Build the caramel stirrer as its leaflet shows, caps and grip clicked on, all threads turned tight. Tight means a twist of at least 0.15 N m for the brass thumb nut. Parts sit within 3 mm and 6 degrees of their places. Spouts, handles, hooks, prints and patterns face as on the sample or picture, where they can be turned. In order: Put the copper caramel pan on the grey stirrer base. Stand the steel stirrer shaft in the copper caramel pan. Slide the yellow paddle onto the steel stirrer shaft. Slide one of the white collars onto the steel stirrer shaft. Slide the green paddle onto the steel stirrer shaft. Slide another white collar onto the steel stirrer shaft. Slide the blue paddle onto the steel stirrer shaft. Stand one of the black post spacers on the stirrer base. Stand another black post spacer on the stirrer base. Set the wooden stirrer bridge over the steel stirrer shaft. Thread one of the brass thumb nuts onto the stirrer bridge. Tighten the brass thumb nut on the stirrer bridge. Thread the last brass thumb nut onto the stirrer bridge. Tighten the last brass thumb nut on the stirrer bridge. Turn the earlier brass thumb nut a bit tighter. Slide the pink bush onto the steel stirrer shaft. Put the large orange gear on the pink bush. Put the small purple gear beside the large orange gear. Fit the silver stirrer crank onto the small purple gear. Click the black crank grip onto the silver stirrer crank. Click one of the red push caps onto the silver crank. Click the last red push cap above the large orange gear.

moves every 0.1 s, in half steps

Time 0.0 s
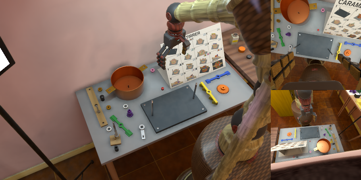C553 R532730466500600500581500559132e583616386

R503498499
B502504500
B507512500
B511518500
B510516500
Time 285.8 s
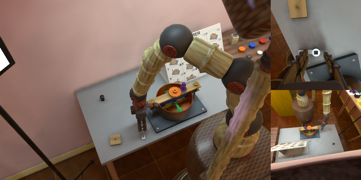C553 R488807422501600500489500599052e526642401

R502530501
R502522501
R503514499
R503506499
hold
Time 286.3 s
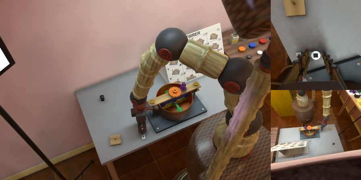C553 R488813422500600500489500599043e522647403

hold
R503496499499500502482
hold
hold
R502498501
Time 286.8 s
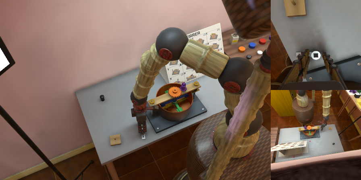C553 R488813422500600500489500599042e523647403

hold
hold
R503496499
hold
hold
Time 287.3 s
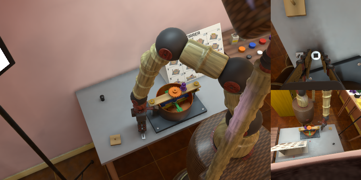C553 R488813422500600500489500599029e523647403

R503496499500500500492
hold
hold
hold
hold
R502496501500500500504
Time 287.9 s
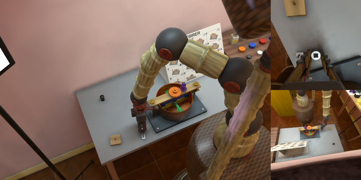C553 R488813422500600500489500599029e523647403

hold
hold
hold
R504476500
R506454500
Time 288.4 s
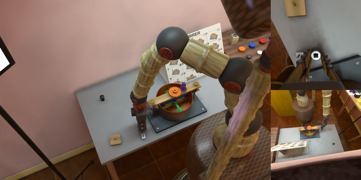C553 R488810422500600500489500599029e523646402

R513422505500498500500
R520400510
R523386514500496500500
R526388515
R526388515501496498500
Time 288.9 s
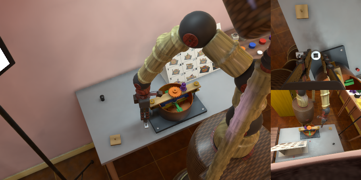C553 R493784425499600500486500599029e540628396

R528392516499496497500
R541404526498494499500
R557420536498492499500
R576440546501488498500
R588456553501486498500
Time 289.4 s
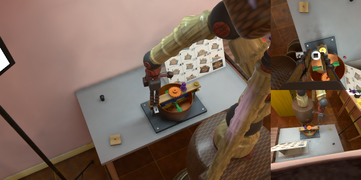C553 R508763434499600500478500598029e559615390

R594464556501486498500
R595466558501486498500
R596466556501486498500
R596468556501486498500
R592472555501486498500
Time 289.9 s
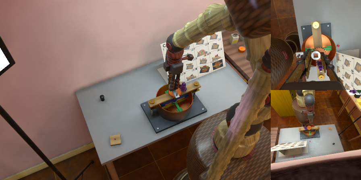C553 R530755448499600499466500594029e573611388

R584482549501486498500
R561498536502490496500
R535510521
R514510508503498499500
hold
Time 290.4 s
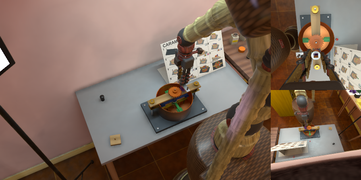C553 R543755456500600500459500591029e576611391

hold
R503496499
hold
hold
hold
